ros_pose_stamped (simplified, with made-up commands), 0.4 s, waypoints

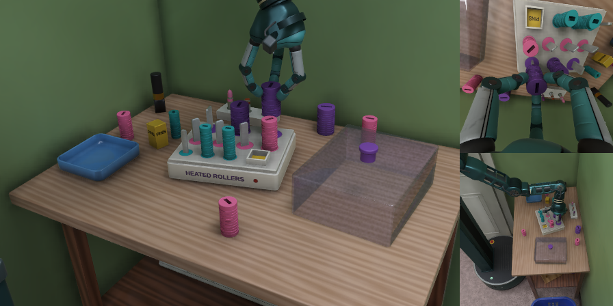R 569 -70 939, 2 14 -99, 29 95 14, 31, tips 0 -24 152, 20 12 152, -20 12 152. Camera -260 -420 1309, 77 41 -49, 44 -89 -5
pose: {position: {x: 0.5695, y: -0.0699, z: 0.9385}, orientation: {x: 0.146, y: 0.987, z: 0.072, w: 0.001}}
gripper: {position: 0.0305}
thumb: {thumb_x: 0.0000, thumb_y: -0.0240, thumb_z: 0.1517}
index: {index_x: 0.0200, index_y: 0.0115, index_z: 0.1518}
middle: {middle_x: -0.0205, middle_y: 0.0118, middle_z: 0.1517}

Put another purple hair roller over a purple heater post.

pose: {position: {x: 0.5697, y: -0.0699, z: 0.9290}, orientation: {x: 0.146, y: 0.987, z: 0.072, w: 0.002}}
gripper: {position: 0.0159}
thumb: {thumb_x: 0.0000, thumb_y: -0.0144, thumb_z: 0.1480}
index: {index_x: 0.0070, index_y: 0.0041, index_z: 0.1457}
middle: {middle_x: -0.0074, middle_y: 0.0044, middle_z: 0.1456}
